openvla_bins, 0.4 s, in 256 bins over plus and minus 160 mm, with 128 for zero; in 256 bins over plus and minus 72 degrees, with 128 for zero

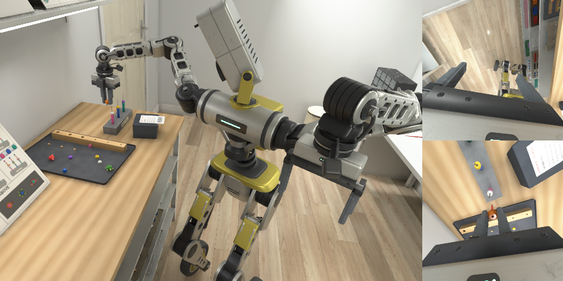R -465 -178 1309, -10 85 52, 95 23 -19, 20. L 193 116 559, -10 85 52, -81 -37 46, 110. Base. Camera 742, 10 -85 -52

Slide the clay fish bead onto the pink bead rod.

133 114 138 131 105 114 38 128 128 128 128 128 128 255 128 128 128
